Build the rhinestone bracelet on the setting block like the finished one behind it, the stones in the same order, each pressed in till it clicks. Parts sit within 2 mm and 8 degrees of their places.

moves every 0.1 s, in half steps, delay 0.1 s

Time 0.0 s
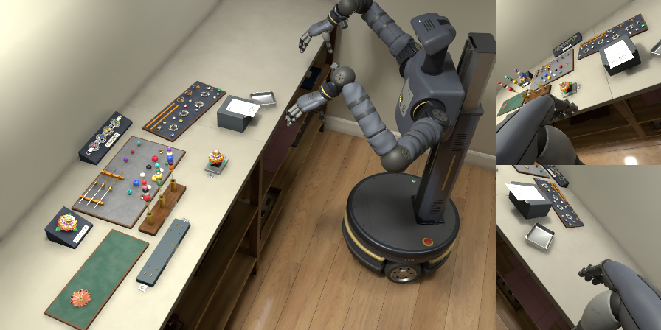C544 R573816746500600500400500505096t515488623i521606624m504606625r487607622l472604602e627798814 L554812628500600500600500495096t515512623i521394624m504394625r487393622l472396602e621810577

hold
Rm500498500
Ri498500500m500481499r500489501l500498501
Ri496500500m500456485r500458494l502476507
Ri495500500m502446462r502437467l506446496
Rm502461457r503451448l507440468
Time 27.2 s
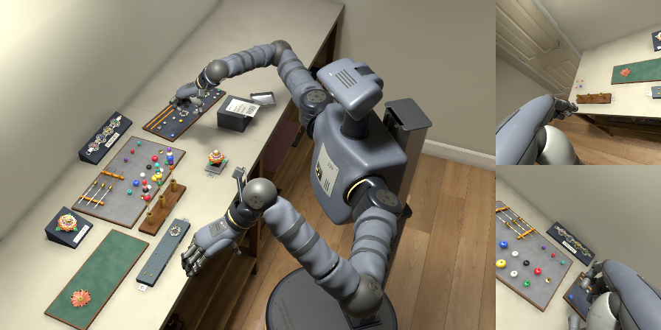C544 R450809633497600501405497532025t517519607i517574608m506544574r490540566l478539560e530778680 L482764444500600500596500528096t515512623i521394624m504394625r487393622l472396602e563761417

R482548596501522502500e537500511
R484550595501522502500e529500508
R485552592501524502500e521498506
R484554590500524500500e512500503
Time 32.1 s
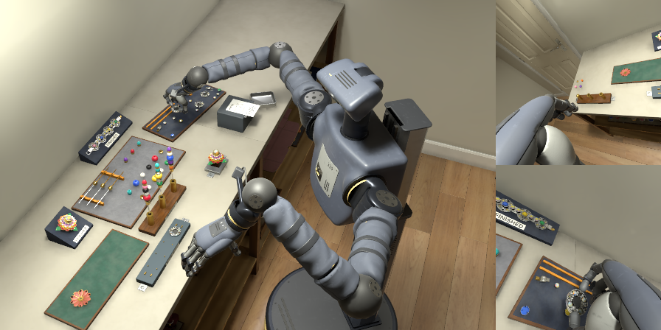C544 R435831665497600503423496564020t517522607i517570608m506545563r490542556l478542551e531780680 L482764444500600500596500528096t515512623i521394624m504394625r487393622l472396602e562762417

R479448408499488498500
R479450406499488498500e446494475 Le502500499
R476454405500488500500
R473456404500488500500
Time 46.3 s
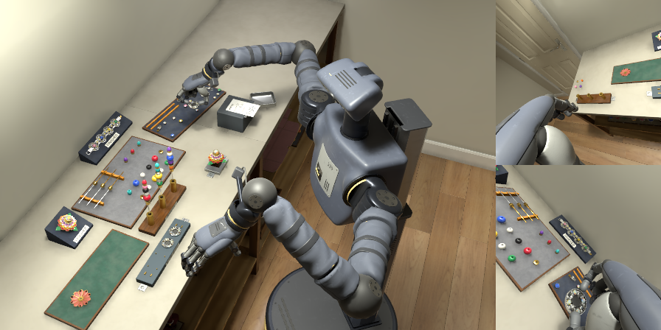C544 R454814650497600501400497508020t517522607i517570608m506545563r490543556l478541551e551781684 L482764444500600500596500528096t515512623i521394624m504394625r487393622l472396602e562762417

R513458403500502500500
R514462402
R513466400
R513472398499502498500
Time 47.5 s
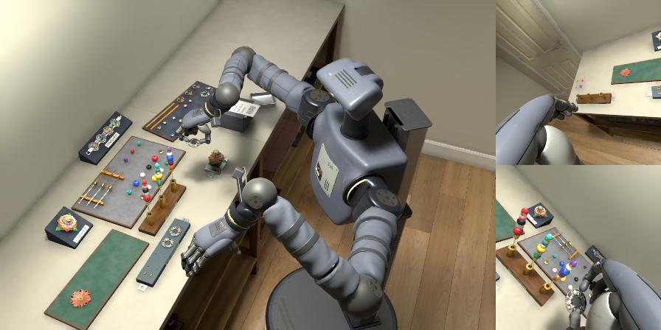C544 R459803583497600500401497514020t517522607i517570608m506545563r490543556l478541551e497773658 L482764443500600500596500528096t515512623i521394624m504394625r487393622l472396602e563761417

R486538402e438500405
R482542404500504500500
R479544408
R478548409498504501500
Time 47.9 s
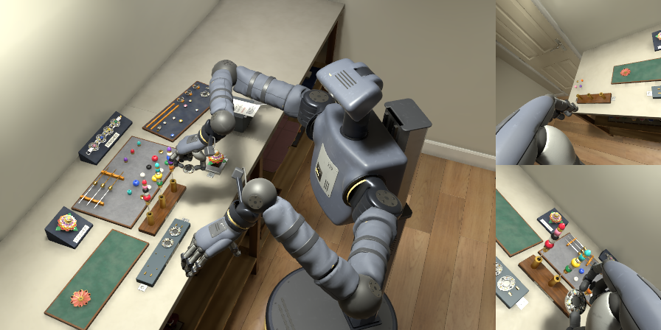C544 R456811561497600501401497517020t517522607i517570608m506545563r490543556l478541551e482774637 L482764443500600500596500528096t515512623i521394624m504394625r487393622l472396602e562762417

R472550411498504501500
R469550413500504500500
R467552414500504500500e483518410
R464554417499504503500
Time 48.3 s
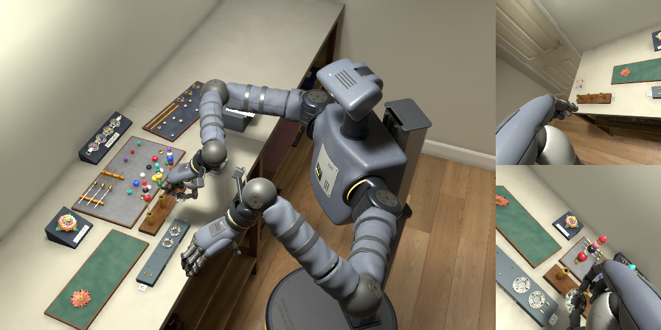C544 R450822541498600501402497520020t517522607i517570608m506545563r490543556l478541551e475779617 L482764444500600500596500528096t515512623i521394624m504394625r487393622l472396602e562762417

R461554421499504503500
R460556422498504501500
R460558428498504501500
R466560439498504501500
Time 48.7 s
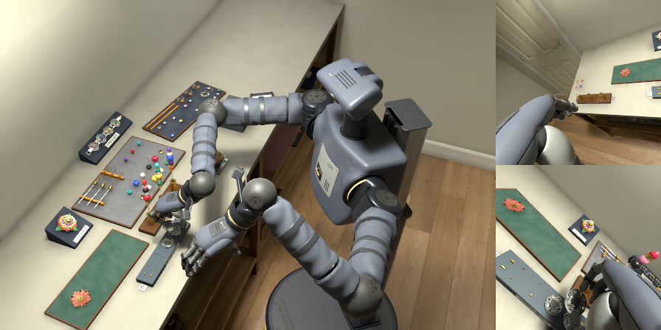C544 R442834523497600501403497523020t517522607i517570608m506545563r490543556l478541551e474784598 L482764443500600500596500528096t515512623i521394624m504394625r487393622l472396602e562762417

R474552455
R483540475
R489526492e503506488
hold
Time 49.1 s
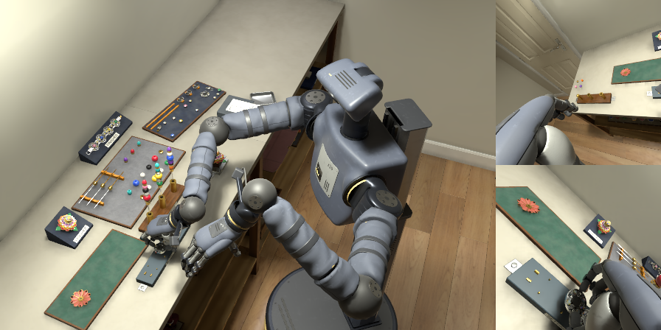C544 R436846513497600501403497525020t517522607i517570608m506545563r490543556l478541551e476791586 L482764443500600500596500528096t515512623i521394624m504394625r487393622l472396602e562762417

hold
hold
hold
R501510502501500502500
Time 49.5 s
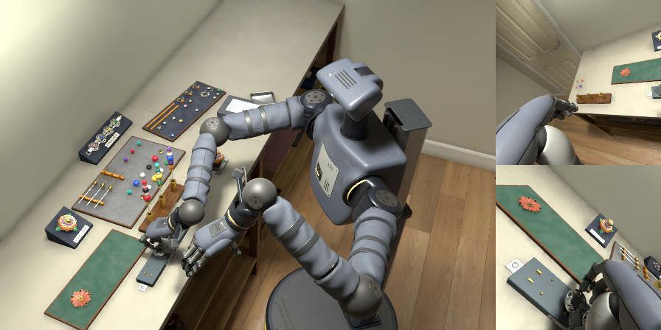C544 R436847513497600500403497525020t517522607i517570608m506545563r490543556l478541551e476790586 L482764443500600500596500528096t515512623i521394624m504394625r487393622l472396602e562762417

R501520502
R502524499
R500520500
R500516500
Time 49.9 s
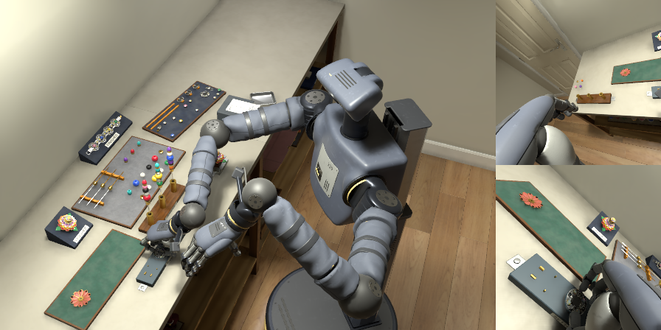C544 R436851513496600501403496525020t517522607i517570608m506545563r490543556l478541551e477792585 L482764443500600500596500528096t515512623i521394624m504394625r487393622l472396602e562762417

R500510500
R501508502
hold
hold
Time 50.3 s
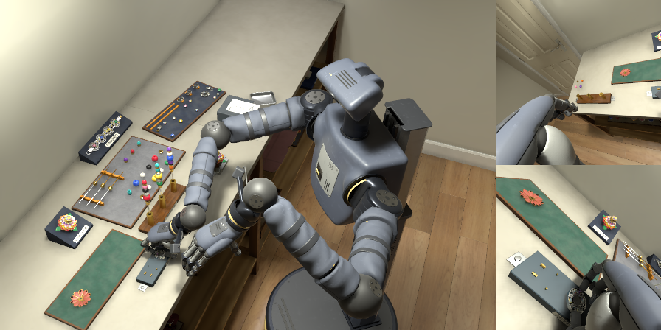C544 R436853513496600501403496525020t517523606i517570608m506545563r490543556l478541551e477794585 L482764444500600500596500528096t515512623i521394624m504394625r487393622l472396602e562762417

hold
Rt500502499i500495499
Rt500501500i500498500
Rt500499500i500501500
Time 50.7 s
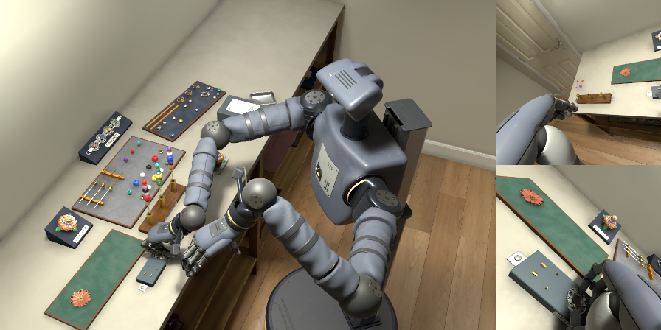C544 R436853513496600501403496525019t517523606i517570608m506545563r490543556l478541551e477794585 L482764443500600500596500528096t515512623i521394624m504394625r487393622l472396602e562762417

Rt500497500i500502499
Rt500496501i500503500
Ri500503500
Rt500499500m500499505r500498504l500499502
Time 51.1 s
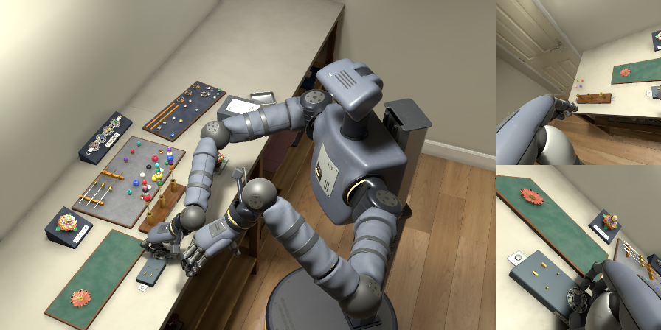C544 R436853513496600501403496525023t517520606i517573608m506545563r490543556l478541551e477794585 L482764443500600500596500528096t515512623i521394624m504394625r487393622l472396602e562762417

Rm500498507r500499503l501498505
R500498500m500499507r500498507l500499504
R500492500m500500506r500500504
R500484500m500501504r500500504l500500502
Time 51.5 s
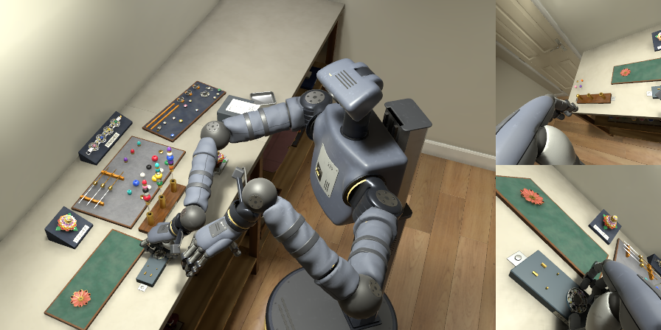C544 R436853513496600501403496525024t517520606i517574608m506543570r490541562l478540556e477794585 L482764443500600500596500528096t515512623i521394624m504394625r487393622l472396602e562762417

R503474505m500501503r500500502
R508464512r500500502l501500502
R516448528500498500500m500500501
R526432545500494500500r500499501l500500502e488462553
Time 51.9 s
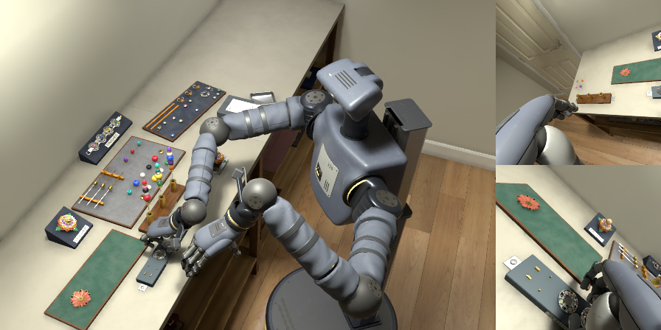C544 R437846514496600501403496525024t517520606i517574608m506544574r490541564l478540558e476791587 L482764443500600500596500528096t515512623i521394624m504394625r487393622l472396602e562762417

R533426559502492499500r500499501e489454570
R538428568501492497500r500499501
R539430575499490498500l501499500
R539432579500490500500l501499500
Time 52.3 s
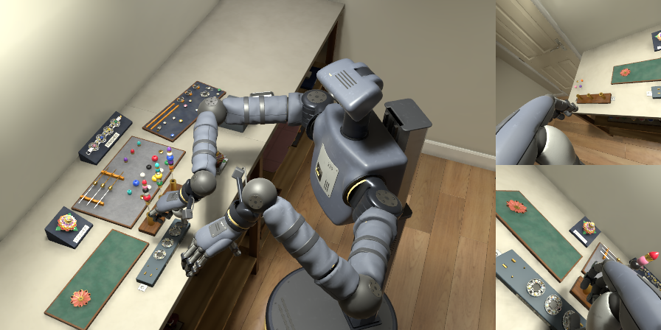C544 R444831528496600500402496519024t517520606i517574608m506544574r490540566l478540559e474783601 L482764443500600500596500528096t515512623i521394624m504394625r487393622l472396602e562762417

R538436582502490499500
R536438583502490499500
R534442588501490497500e526466594
R531446592501490497500
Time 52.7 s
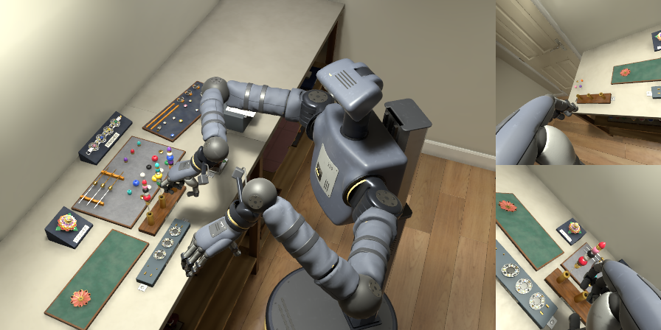C544 R452817545496600500401496511024t517520606i517574608m506544574r490540566l479539559e476777621 L482764443500600500596500528096t515512623i521394624m504394625r487393622l472396602e562762417

R526450594502490499500
R523454598500490500500
R518460600499490498500
R512466603501490497500
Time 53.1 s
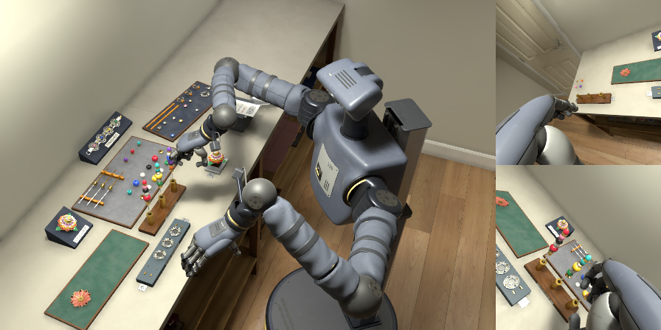C544 R458806566496600500400496504024t517520606i517574608m506544574r490540566l479539559e486772643 L482764443500600500596500528096t515512623i521394624m504394625r487393622l472396602e563762417

R509474605502490499500
R505480606500492500500
R502486608500492500500
R498492610502492499500
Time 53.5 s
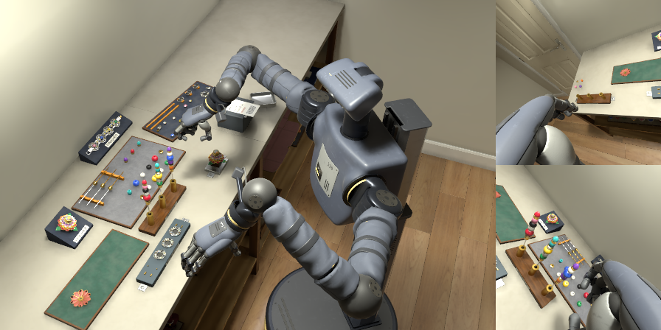C544 R459801590496600500400496497024t517520606i517574608m506544574r490540566l479539559e503774664 L482764444500600500596500528096t515512623i521394624m504394625r487393622l472396602e563762417

R497500608502492499500
R494504607500492500500
R495508609500492500500
R497512608500492500500
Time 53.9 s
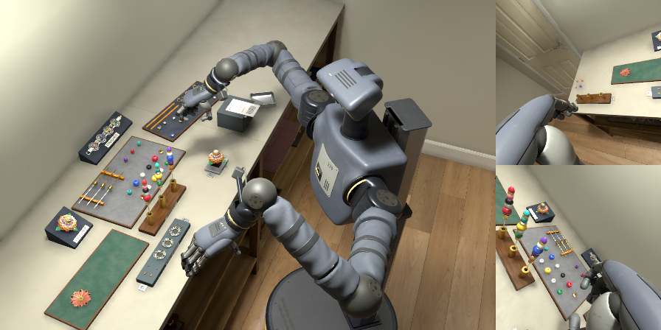C544 R458801614497600500401497490024t517520606i517574608m506544574r490540566l479539559e526778678 L482764444500600500596500528096t515512623i521394624m504394625r487393622l472396602e563762417

R499516607500494500500e588516521 Le500500500
R499520607500494500500
R499522607500494500500
R499526607502494499500
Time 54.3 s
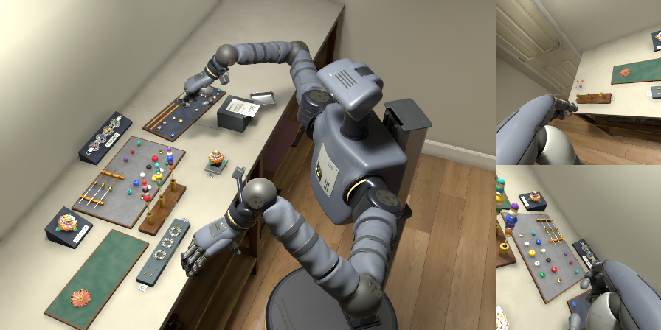C544 R458805637497600499401496485024t517520606i517574608m506544574r490540566l479539559e546781684 L482764444500600500596500528096t515512623i521394624m504394625r487393622l472396602e563762417

R500528605
R500530605501496502500e542512500
R501534602501494502500
R501536602
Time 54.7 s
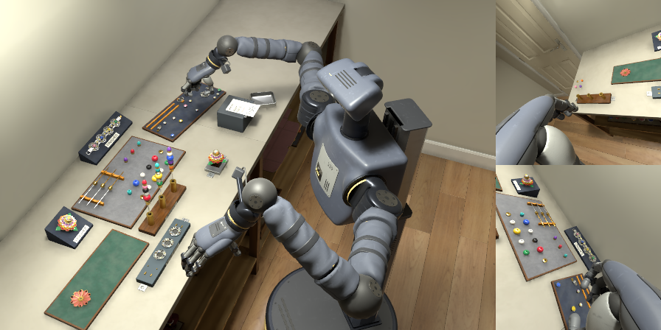C544 R458811661496600499402496482024t517520606i517574608m506544574r490540566l479539559e558782684 L482764443500600500596500528096t515512623i521394624m504394625r487393622l472396602e563762417

R501540602500496500500
R500542600500496500500
R499544598
R501548598502498499500e487512500
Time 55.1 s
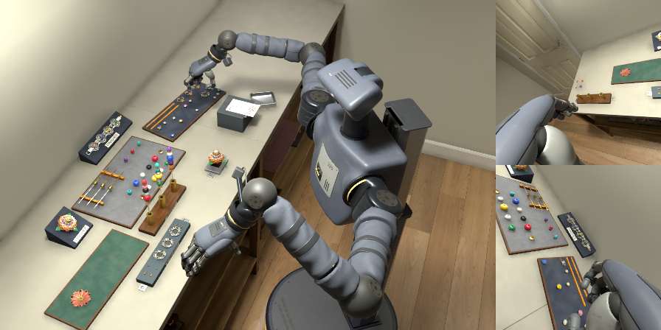C544 R458820683497600499402496479024t517520606i517574608m506544574r490540566l479539559e561783684 L482764444500600500596500528096t515512623i521394624m504394625r487393622l472396602e563762417

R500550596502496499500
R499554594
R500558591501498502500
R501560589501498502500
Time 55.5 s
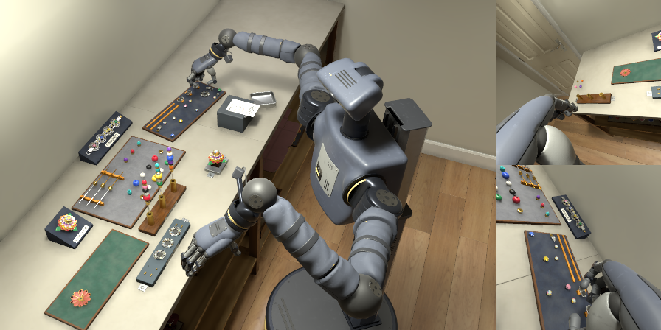C544 R458832704497600498403497477024t517520606i517574608m506544574r490540566l479539559e556785684 L482764444500600500596500528096t515512623i521394624m504394625r487393622l472396602e563762417

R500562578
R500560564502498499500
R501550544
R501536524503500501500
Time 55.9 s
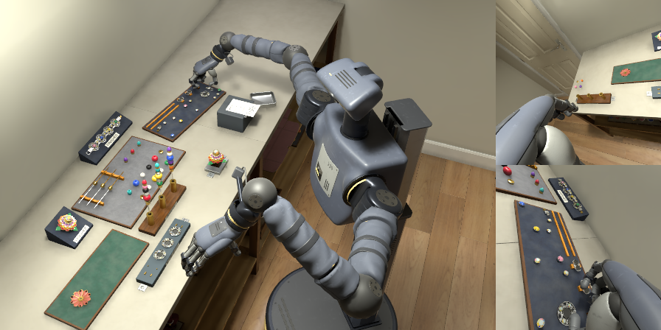C544 R458845720497600498403497475024t517520606i517574608m506544574r490540566l479539559e546785683 L482764444500600500596500528096t515512623i521394624m504394625r487393622l472396602e563762417

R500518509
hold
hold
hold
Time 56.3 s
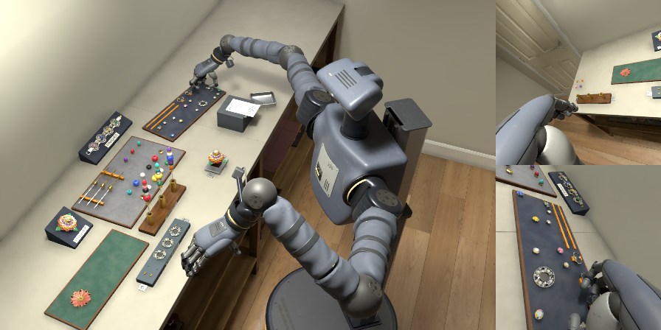C544 R458848722496600499403496475024t517520606i517574608m506544574r490540566l479539559e542785683 L482764444500600500596500528096t515512623i521394624m504394625r487393622l472396602e563762417

R499502471500510500500
R500502445500522500500
R499496438500524500500
R498496441500522500500
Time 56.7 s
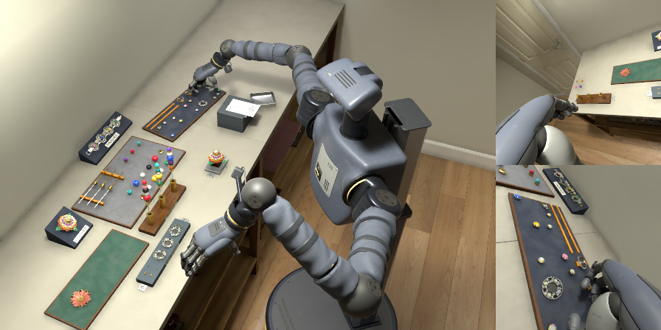C544 R458849714497600500401497486024t517520606i517574608m506544574r490540566l479539559e549785684 L482764444500600500596500528096t515512623i521394624m504394625r487393622l472396602e562762417

R498500454500516500500e530496501
R498500472498510501500
R498500487
R500500496500502500500
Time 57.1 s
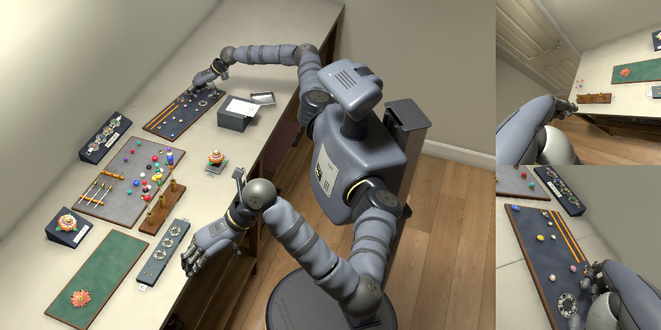C544 R457848706496600500400496496024t517520606i517574608m506544574r490540566l479539559e556784684 L482764443500600500596500528096t515512623i521394624m504394625r487393622l472396602e562762417

hold
hold
R500512500
R500524500
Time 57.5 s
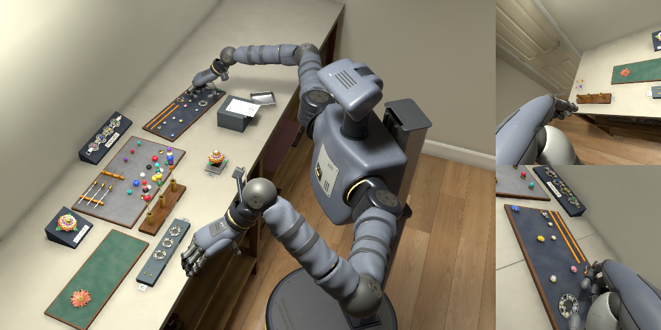C544 R457849705496600500400496496024t517520606i517574608m506544574r490540566l479539559e556784684 L482764443500600500596500528096t515512623i521394624m504394625r487393622l472396602e562762417

R501526502
R500524500
R500518500
R500512500
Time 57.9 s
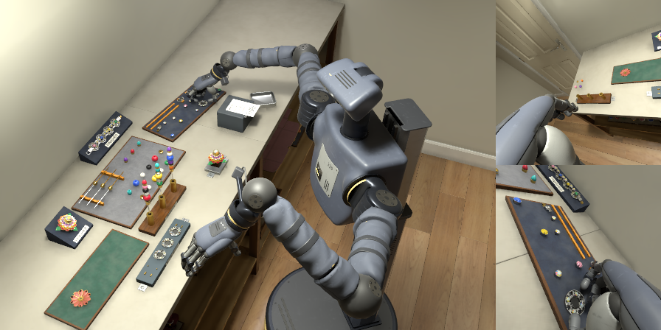C544 R457854705497600500400497496024t517520606i517574608m506544574r490540566l479539559e555784684 L482764444500600500596500528096t515512623i521394624m504394625r487393622l472396602e562762417

R499506498
hold
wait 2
Rt500504500i500495500
hold
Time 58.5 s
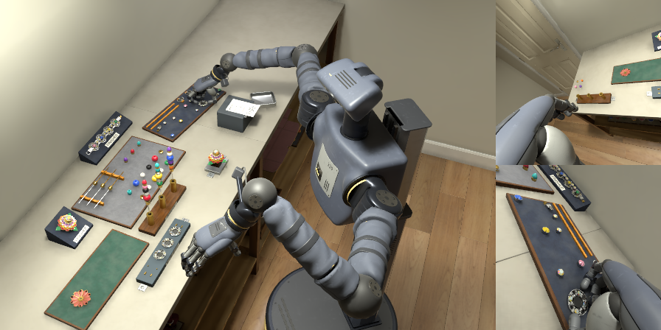C544 R457855705496600500400496496024t517520606i517574608m506544574r490540566l479539559e554784684 L482764444500600500596500528096t515512623i521394624m504394625r487393622l472396602e562762417

Ri500495500
Rt500499500i500499500
Rt500502499i500497498m500500499r500500499l500500499
Rt500503499m500500497r500500497l500500497
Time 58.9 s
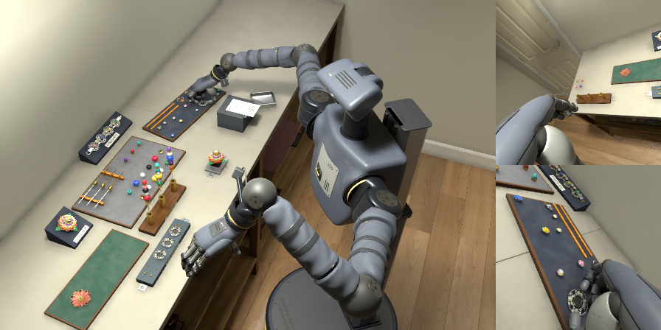C544 R457855705496600500400496496020t516522606i517570608m506544574r490540566l479539559e554784684 L482764443500600500596500528096t515512623i521394624m504394625r487393622l472396602e562762417

Rt501504499i501496499l501500497
Rt500504499i501494499m500500497r500500497
Rm500500497r500500497l501501497
Rm500500497
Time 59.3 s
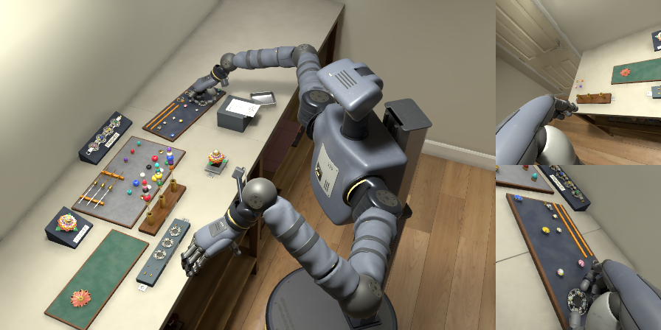C544 R457855705496600500400496496019t517522606i517570608m506544571r490540563l479539556e554784684 L482764444500600500596500528096t515512623i521394624m504394625r487393622l472396602e562762417

Rm500500497r500500497l500500498
R500498500m500500497r500501497l500500498
R500494500
R501484497m500500497r500501498l500501498
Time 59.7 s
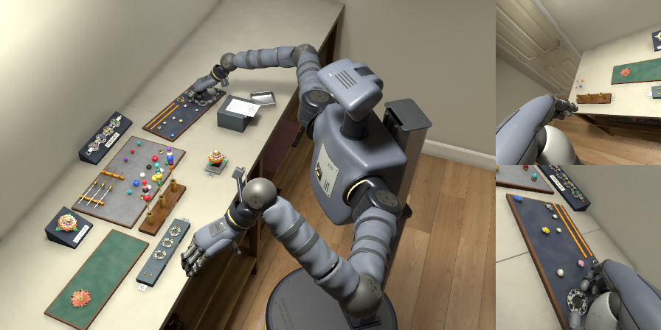C544 R457855705496600500400496496019t517522607i517570608m506544567r490540559l479540553e554784684 L482764444500600500596500528096t515512623i521394624m504394625r487393622l472396602e562762417

R501472493
R500456478
R500442458500498500500m500501498r499501499l500501499
R500434440
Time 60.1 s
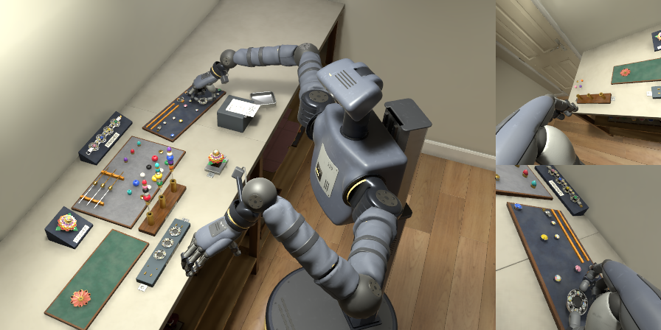C544 R457849703496600500400496496019t517522607i517570608m506544564r491541557l479540552e557783684 L482764444500600500596500528096t515512623i521394624m504394625r487393622l472396602e562762417

R497434426499496498500
R497436417497496499500r500502499e515494499
R498440410498496501500e509498500
R500444409500496500500e505496502
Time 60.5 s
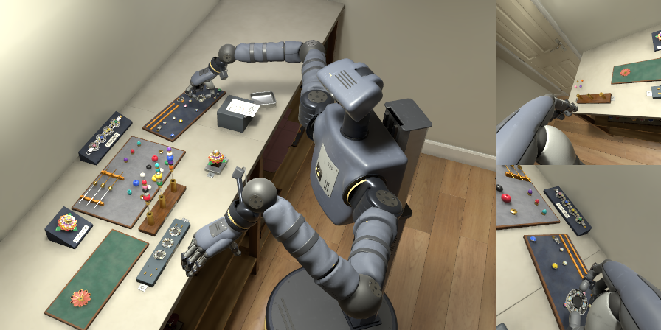C544 R457835688497600500400497494020t517522607i517570608m506545563r490542556l478541551e561780684 L482764443500600500596500528096t515512623i521394624m504394625r487393622l472396602e562762417

R502448408500496500500e499496503
R501450406499496498500
R502452403499496498500
R502456403498496501500
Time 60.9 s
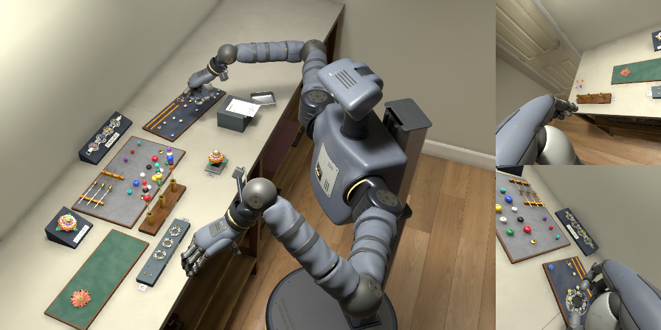C544 R457823667497600500400497491020t517522607i517570608m506545563r490543556l478541551e561780684 L482764444500600500596500528096t515512623i521394624m504394625r487393622l472396602e562762417

R504458403498496501500
R505460402499496498500
R505462402499496498500
R505464400500496500500
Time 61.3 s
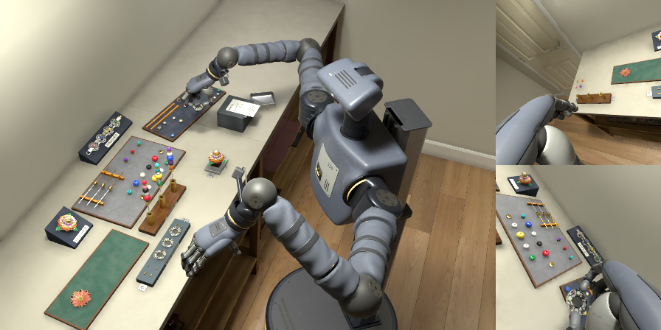C544 R458814646497600500401497488020t517522607i517570608m506545563r490543556l478541551e555778684 L482764444500600500596500528096t515512623i521394624m504394625r487393622l472396602e562762417

R504468398500496500500
R504470398
R504474398500496500500
R503478396
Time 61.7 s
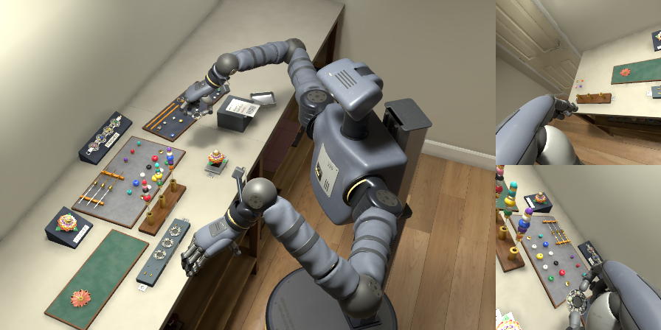C544 R459806624497600500401497486020t517522607i517570608m506545563r490543556l478541551e541778683 L482764444500600500596500528096t515512623i521394624m504394625r487393622l472396602e562762417

R502482394
R499486394497496499500e398492456 Le498500501
R497492393e401488448
R495498394500498500500
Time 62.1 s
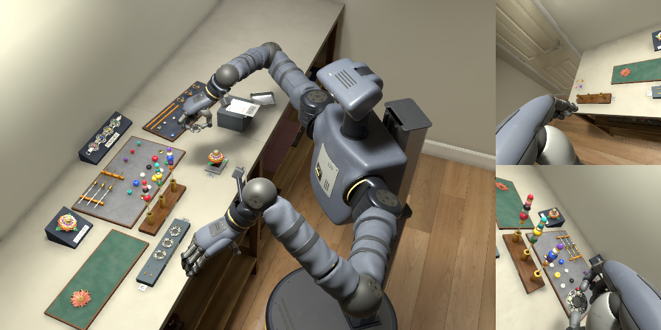C544 R459802600497600499401497484020t517522607i517570608m506545563r490543556l478541551e519778675 L482764444500600500596500528096t515512623i521394624m504394625r487393622l472396602e562762417

R493504394500498500500
R489512396500498500500
R488518397500498500500
R483524397500498500500e428498417
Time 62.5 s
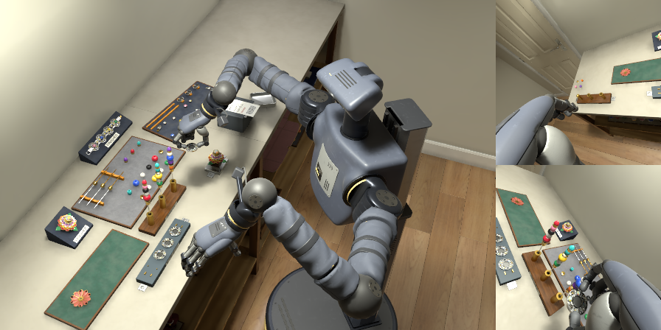C544 R458803577497600499402497482020t517522607i517570608m506545563r490543556l478541551e498776660 L482764443500600500596500528096t515512623i521394624m504394625r487393622l472396602e562762417

R480528401e438498414
R477532402498498501500
R473538404
R470544408500498500500
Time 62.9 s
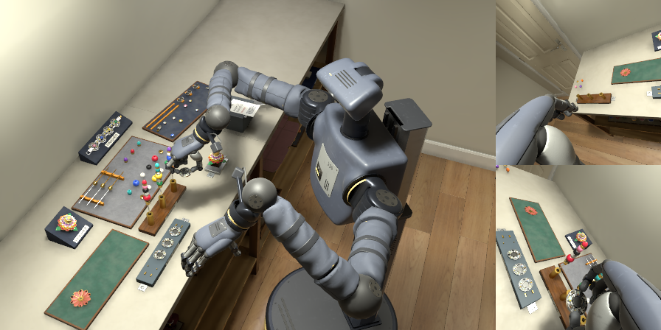C544 R453809555497600499402497481020t517522607i517570608m506545563r490543556l478541551e484776640 L482764443500600500596500528096t515512623i521394624m504394625r487393622l472396602e562762417

R470546410
R469548413499498503500
R465548415e481516420
R463552416
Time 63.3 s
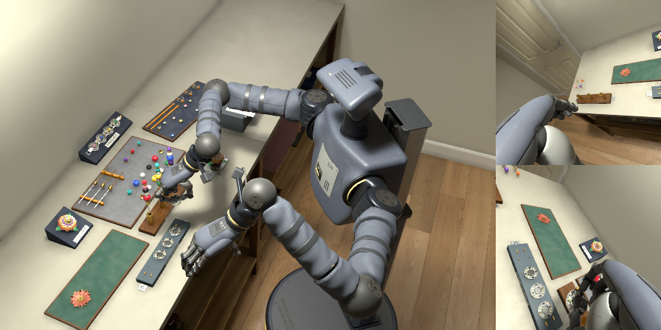C544 R447819535497600499402497480020t517522607i517570608m506545563r490543556l478541551e476781621 L482764443500600500596500528096t515512623i521394624m504394625r487393622l472396602e562762417

R462552418
R463556420
R461560421498498501500
R463560429
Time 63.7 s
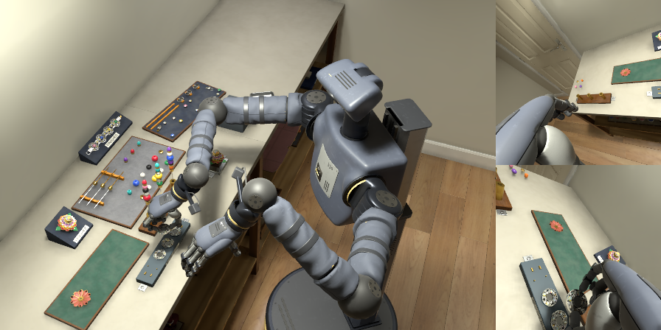C544 R439831516497600499402497480020t517522607i517570608m506545563r490543556l478541551e474786603 L482764443500600500596500528096t515512623i521394624m504394625r487393622l472396602e562762417

R466560439
R474554455e509518446
R485542474e507516465
R491526491e504512485
